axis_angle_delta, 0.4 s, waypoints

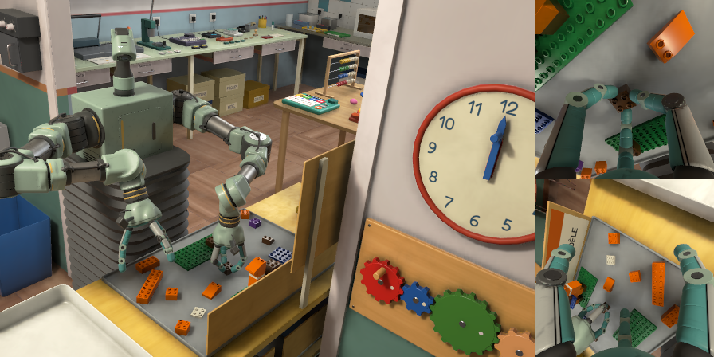R 497 -263 962, 47 -4 -88, -88 7 -48, 142, tips 0 -82 147, 71 41 147, -71 41 147. L 535 -29 837, 0 0 -100, -8 -100 0, 25, tips 0 16 144, 20 -8 146, -21 -9 145. Base. Camera 1359 -930 1723, -55 71 -44, 76 64 8

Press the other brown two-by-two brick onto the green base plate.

right position: 0.0 0.0 0.0; rotation: -0.99 0.16 0.00 0.1; thumb: 0.0 0.0 0.0
left position: -8.0 0.3 3.6; rotation: -0.39 0.01 0.92 3.7; gripper: 1.0; thumb: 0.0 -1.1 -0.5; index: -2.5 0.9 -1.3; middle: 2.4 0.9 -1.2
base: 0.0 0.0 0.0
